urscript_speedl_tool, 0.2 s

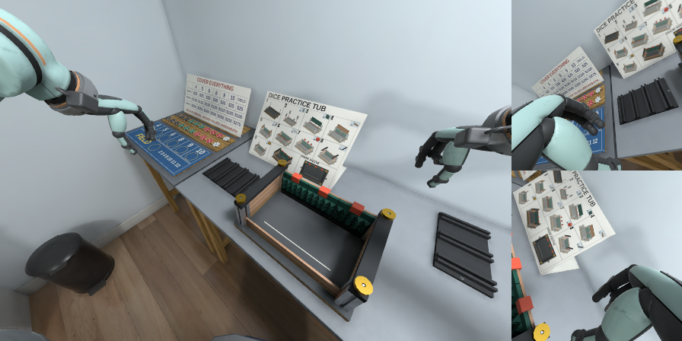R 318 230 240, 0 100 0, 25 0 97, 26, tips 13 12 104, 13 66 106, 5 36 62. L -256 195 318, 0 100 0, -20 0 -98, 40, tips 13 -13 105, 20 -65 106, 6 -66 106. Base. Camera 517, -2 67 74, 100 3 0

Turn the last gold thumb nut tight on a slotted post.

halt
